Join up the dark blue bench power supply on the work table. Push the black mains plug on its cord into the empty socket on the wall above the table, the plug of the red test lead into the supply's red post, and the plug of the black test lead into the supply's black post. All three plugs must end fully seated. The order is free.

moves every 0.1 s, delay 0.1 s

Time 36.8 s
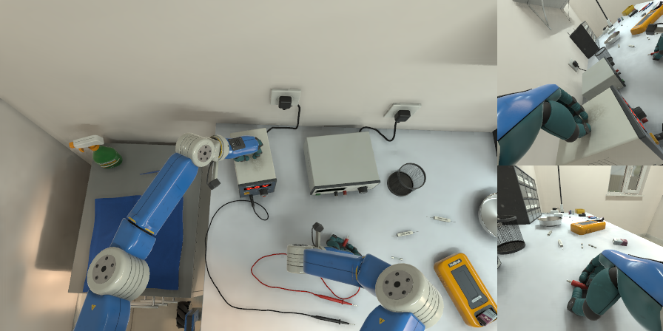C572 R573783282535577553584500446006t517531606i518562608m506543574e576683246 L500743339516598508411518459008t515464624i521442625m504442626e430698257

Rt500502500i501495500
Rt500503500i501495500
Rt500503500i501495500
Rt500499500i499500500 Lt503510503
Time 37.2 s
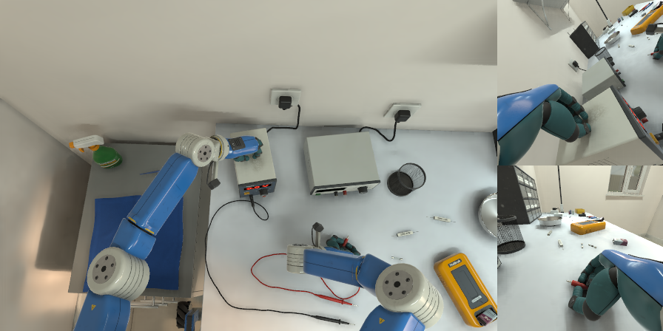C572 R573783282534577554584500446001t518534606i519557608m506543574e576683246 L500743339516598508411518459008t515464624i521442625m504442626e430698257

Rt500501499i500498498m500501499
Rt500503498i500496497m501500497
Rt500503499i500496499
Rt500501500i500498500m500500497
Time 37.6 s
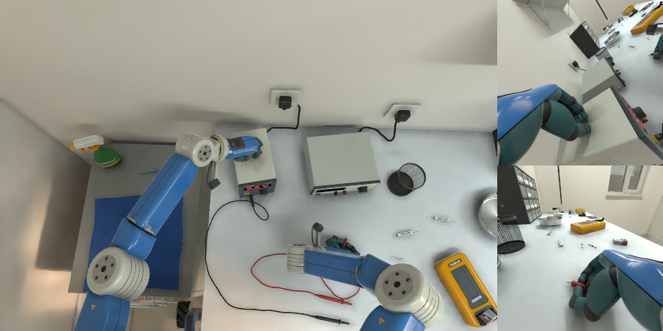C572 R573783282534577554584500446000t518535606i519556607m506544573e576683246 L500743339516598508411518459008t515464624i521442625m504442626e430698257

Rm500500497
hold
Rm500500498
Lt503511502
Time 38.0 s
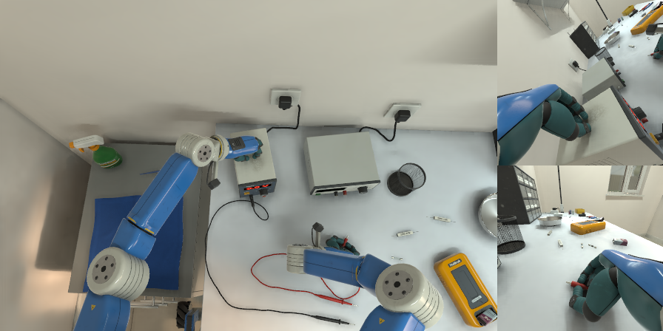C572 R573783282534577554584500446000t518534606i519555608m507543569e576683246 L500743339516598508411518459008t515464624i521442625m504442626e430698257

R500499501t501504498i501496498
R500495501t501508496i502492496
R500489501t501513493i502489493m500501498
R500485501i502489493m500500497
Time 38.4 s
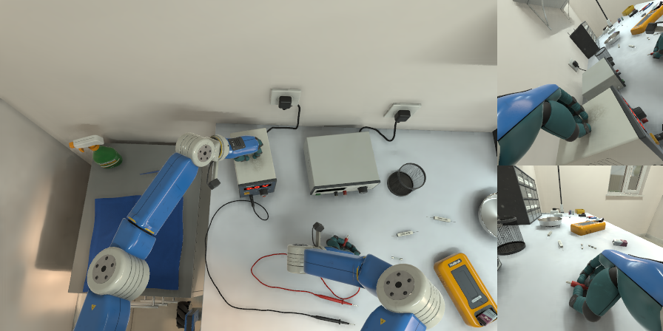C572 R573782282534577554584500446000t518535606i519554608m506543568e576682246 L500743339516598508411518459008t515465624i521442625m504442626e430698257

R499481501t502514493i501488493m500500497
R497478501m500501497
R491478503500497501500
R480484506501493503500
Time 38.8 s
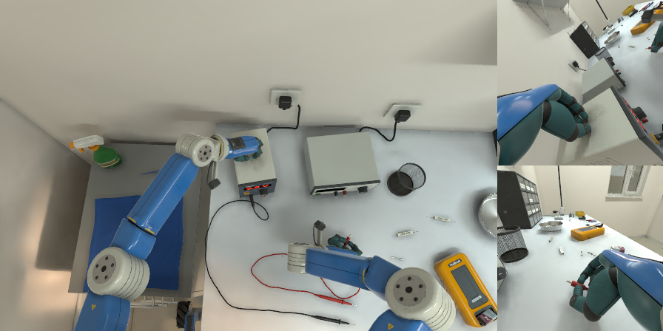C572 R573774282534577554584500446000t517536606i519554608m506544564e578677244 L500743339516598508411518459008t515465624i521442625m504442626e430698257

R468491510501489505500
R459497512501485507500
R454499514502483508500
R454499514502483508500e486498509
